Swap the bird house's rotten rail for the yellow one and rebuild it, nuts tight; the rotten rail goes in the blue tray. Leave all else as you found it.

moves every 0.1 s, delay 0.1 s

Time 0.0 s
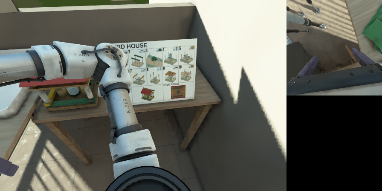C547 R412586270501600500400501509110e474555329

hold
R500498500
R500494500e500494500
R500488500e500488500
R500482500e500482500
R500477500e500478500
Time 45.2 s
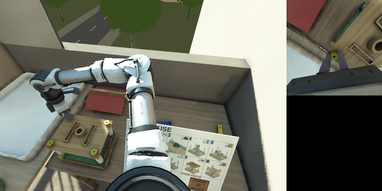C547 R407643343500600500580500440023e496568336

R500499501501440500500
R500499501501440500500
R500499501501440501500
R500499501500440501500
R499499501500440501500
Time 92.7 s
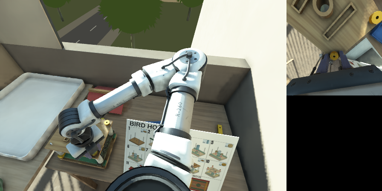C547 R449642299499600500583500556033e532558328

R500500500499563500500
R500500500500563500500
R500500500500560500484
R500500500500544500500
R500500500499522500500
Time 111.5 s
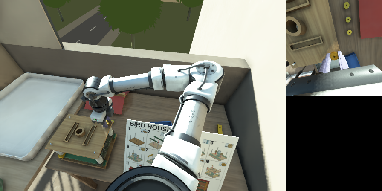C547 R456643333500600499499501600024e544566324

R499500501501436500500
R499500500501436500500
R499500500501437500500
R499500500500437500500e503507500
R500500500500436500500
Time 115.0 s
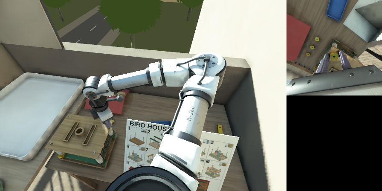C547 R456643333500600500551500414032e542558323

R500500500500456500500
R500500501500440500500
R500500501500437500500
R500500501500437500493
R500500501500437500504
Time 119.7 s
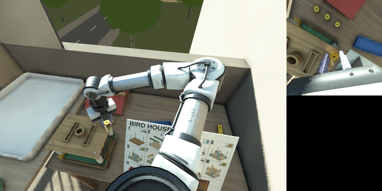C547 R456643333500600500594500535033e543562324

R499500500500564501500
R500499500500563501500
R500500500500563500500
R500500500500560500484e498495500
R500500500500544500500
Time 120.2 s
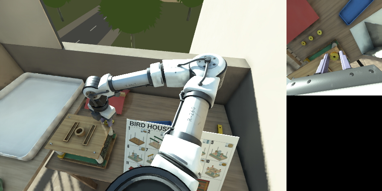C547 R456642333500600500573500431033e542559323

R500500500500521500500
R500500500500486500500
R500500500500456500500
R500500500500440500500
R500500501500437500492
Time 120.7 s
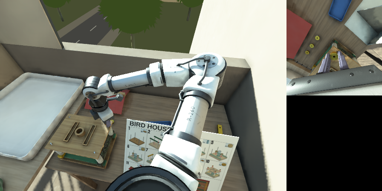C547 R456642333500600500579500439024e543560323

R500500501500436500500
R500500501500436500500
R500500501500437500500
R500500500501437500500
R500500500501437500500
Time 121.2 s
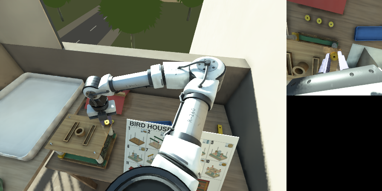C547 R456642333500600499589500545023e544563324

R500500500500437500504
R500500500500437499500
R500500500501436499500
R501500500501436500500
R501500501500437500500e503508500
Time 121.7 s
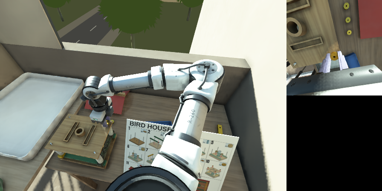C547 R456642333500600500498500600023e544565324

R501500501500437499500
R501500501501437499500
R500500501501437500500
R500500501501437500500
R500500501501436500500
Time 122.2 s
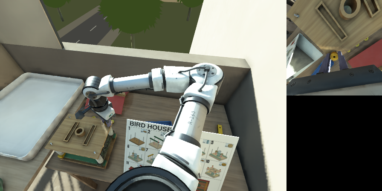C547 R456642333500600499409500542023e545568324

R500500501501436500500
R500500501501437500500
R500500501501440500510
R500500501501456500500
R500500501501479500500
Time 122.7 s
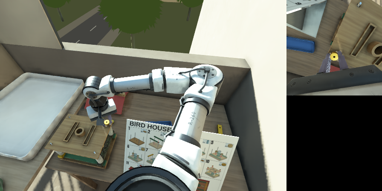C547 R456642333500600499420500440023e545569324

R500500501500514500500
R500500500500544500500e500500500
R500500500500560500500
R500500500500563500500
R500500500500563500500
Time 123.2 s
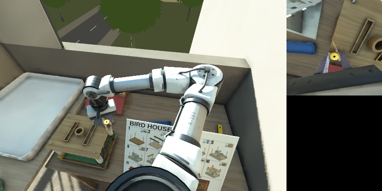C547 R456642333500600500401500487033e545568324

R500500500500564500500
R500500500500564501500
R499500500500563501500e500499500
R500500500500563501500
R500500500500563500500
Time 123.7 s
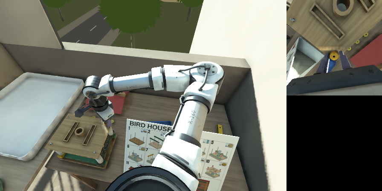C547 R456642333500600500445500584033e544567324

R500500500500563500500
R499500500500563500500
R500500500500564501500
R500500500500564501500
R500500500500563501500
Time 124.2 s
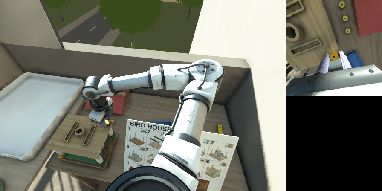C547 R456642333500600500552500586033e544564324

R500500500500563500500e499497500
R500500500500563500500
R500500500500563500500
R500500500500563500500
R500500499500563501500
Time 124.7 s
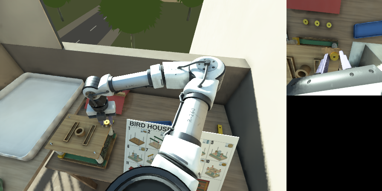C547 R456642333500600500600500491033e543561324

R500500499500563501500
R500500500499560500484
R499500500499544500500
R500500500500526500500
R500500500500511500500
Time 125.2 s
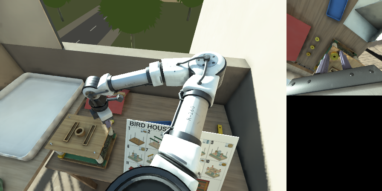C547 R456642333500600500551500414028e542558323

hold
hold
R500500501500500500492
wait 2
R500499501500476500500
R500499501500453500500
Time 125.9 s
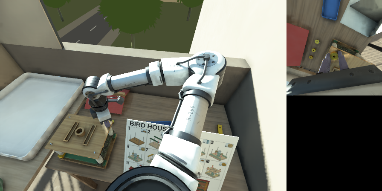C547 R456642333500600499555499417023e542558323

R500499501501441500500
R500499501501440500504e503510501
R500499501501439500500
R500499501501440500500
R500499501500440500500
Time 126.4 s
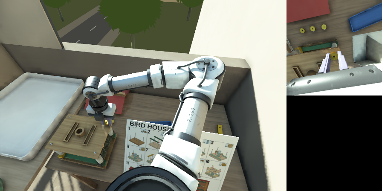C547 R456642333500600499600500506023e543562324

R500499501500440500500
R500499501501440500500
R499499501501440500500
R499499501500440500500
R499498501500440500500
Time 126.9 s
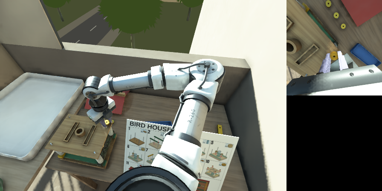C547 R456642333500600499543500590023e544565324

R499498501501440500500
R499498501500440500500
R499498501500440500500
R499498500500440500500
R499498500500440500500
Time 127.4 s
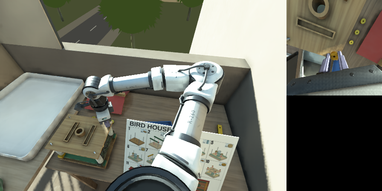C547 R456642333501600499442501582023e544566324

R499498500500440500500
R499498500500440500500e503506500
R500498500500440500500
R500498500500440500500
R500498500500440500500
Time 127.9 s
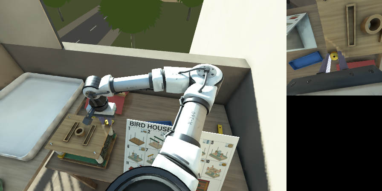C547 R456642333500600500401500490023e545569324

R500497500500441500500
R500497500500444500500
R500500500500458500500
R500501500500475500500
R500500500500489500500
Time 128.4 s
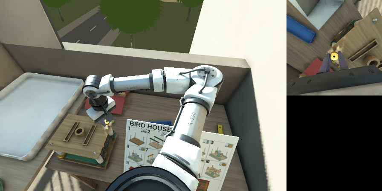C547 R456642333500600499439499420023e545570324

hold
hold
hold
R501489500
R502479503501501500500
R505479511
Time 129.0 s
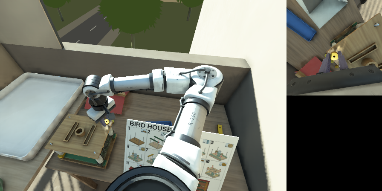C547 R456639333500600500442500419023e546568323

R509489521500503500500
R514505532499504500500
R517520539500505500500
R517534538500505500500
R514542532501504500500
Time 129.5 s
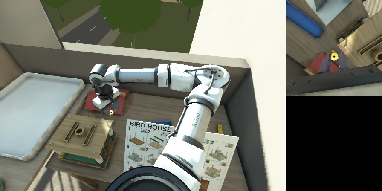C547 R462640347500600500437500422023e549571322

R510549523
R506553515501502500500
R503556507e496533502
R501556502
R500550500
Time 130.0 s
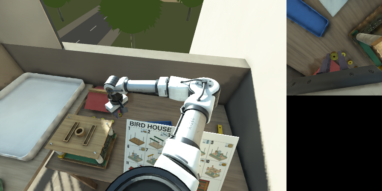C547 R466666356500600500434500425023e547586323

R499540500
R499527500500500500500
R500517500
R500508500
hold
